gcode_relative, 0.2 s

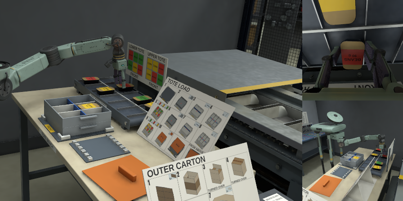R 890 23 926, 15 -1 -99, 6 100 0, 58. Base. Camera -78 -1677 1549, 54 77 -34, 84 -54 9

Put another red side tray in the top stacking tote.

G91 G1 X-9.4 Y-4.9 Z20.0 A0.1 B0.3 C0.0 S54.1
